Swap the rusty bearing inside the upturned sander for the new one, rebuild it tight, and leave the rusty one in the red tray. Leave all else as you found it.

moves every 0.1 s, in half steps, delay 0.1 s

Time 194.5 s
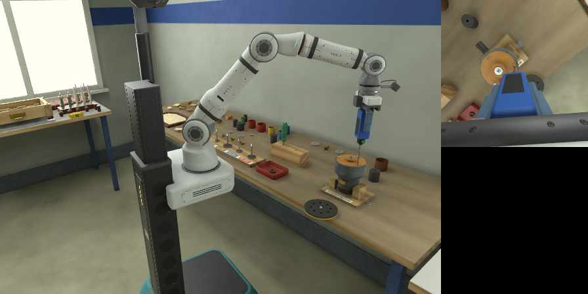C523 R627604522500600500499500400042e537528536

R502516499
hold
R502516499
hold
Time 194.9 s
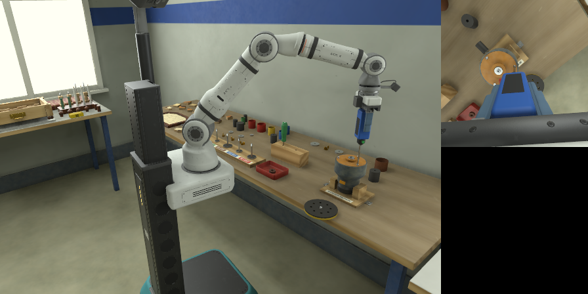C523 R627605522500600500499500400042e537528536

R502516499
hold
R502516499
hold
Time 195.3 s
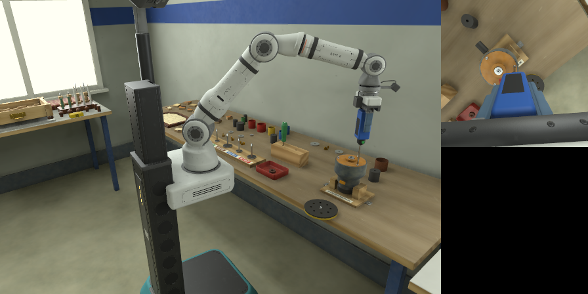C523 R627605522500600500499500400042e537528536

R502516499
hold
hold
hold
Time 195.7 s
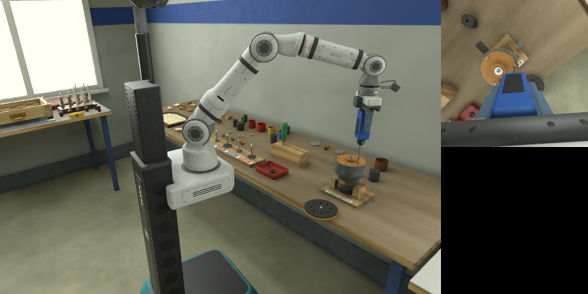C523 R627605522500600500499500400042e537528536

hold
hold
R502516499
R502516499500502500500
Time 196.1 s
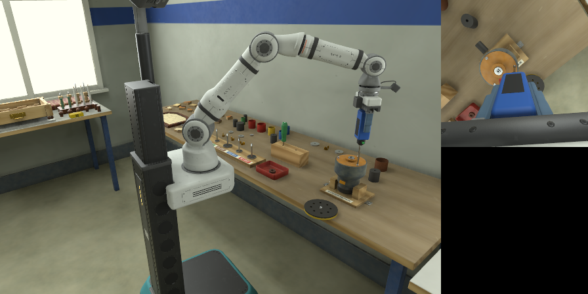C523 R627605522500600500499500400042e537528536

hold
hold
R502496499500496500500
R501478502500490500500
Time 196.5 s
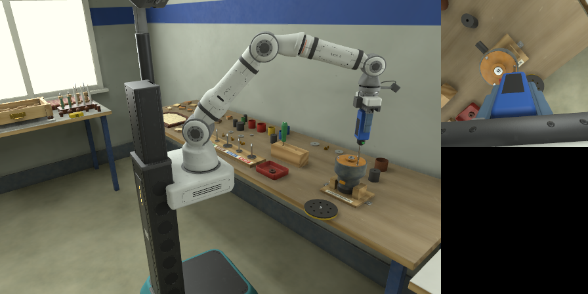C523 R627605522500600500500500400042e537528536

R494462508
R483448519
R462460543500506500500
R453492564500508500500
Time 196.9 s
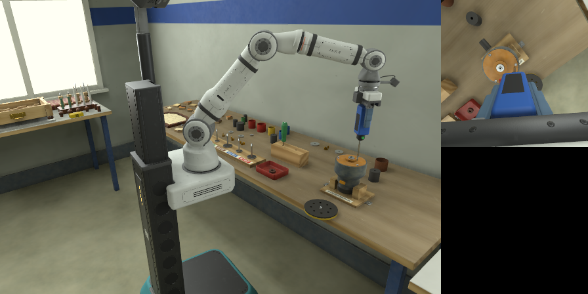C523 R625598525501600500503500400042e532524539

R450502569500506500500
R454502557500506500500
R473516533
R490532512
